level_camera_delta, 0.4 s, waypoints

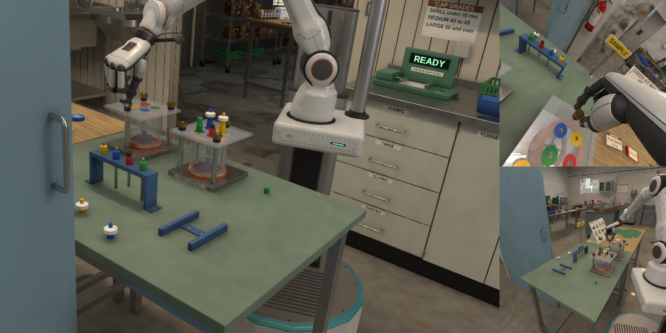R -338 435 1535, -2 100 1, -60 0 -80, 0, tips 5 52 177, 36 82 178, 10 64 99, -14 59 88, -31 58 80. Base. Camera 611, 4 37 93, 99 -11 0

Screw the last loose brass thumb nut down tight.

R500500500500500500500t516502498i488497497m500500499r500500500l500500499 B500500500
